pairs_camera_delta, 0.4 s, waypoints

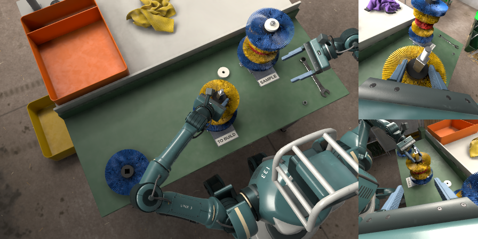R 404 -185 1030, -79 37 49, -27 -92 27, 80. L 159 -90 1125, 48 -46 74, 82 54 -19, 55. Base. Camera 1279, 0 -29 -96

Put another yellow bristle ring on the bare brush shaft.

R: position x=+0 y=+0 z=+0 | L: position x=+0 y=+0 z=+1 rotation rx=-0.1 ry=-0.1 rz=+0.1 grip=+25 | base forward=+0 left=+0 turn_left=+0.0
